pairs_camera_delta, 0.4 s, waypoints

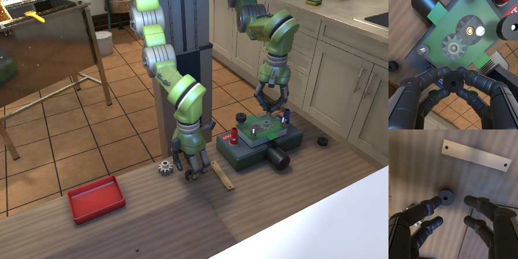R -11 114 880, 3 79 61, 64 46 -62, 33, tips 18 -25 147, 18 25 147, -18 25 147, -18 -25 147. L 247 -80 985, 3 79 62, -94 -19 29, 7, tips 19 12 145, 18 -12 146, -18 -11 145, -18 12 146. Base. Camera 1548, -3 -79 -61

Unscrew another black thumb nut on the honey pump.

R: position x=+0 y=+0 z=+0 grip=+1 thumb thumb_x=+1 thumb_y=-1 thumb_z=+0 index index_x=+0 index_y=+0 index_z=+0 middle middle_x=+0 middle_y=+0 middle_z=+0 ring ring_x=+0 ring_y=+0 ring_z=-1 | L: position x=+0 y=-1 z=+0 rotation rx=-1.2 ry=-31.1 rz=-24.3 grip=-1 thumb thumb_x=+0 thumb_y=+1 thumb_z=+0 middle middle_x=+0 middle_y=-1 middle_z=+1 ring ring_x=+0 ring_y=+0 ring_z=+0 | base forward=+0 left=+0 turn_left=+0.0
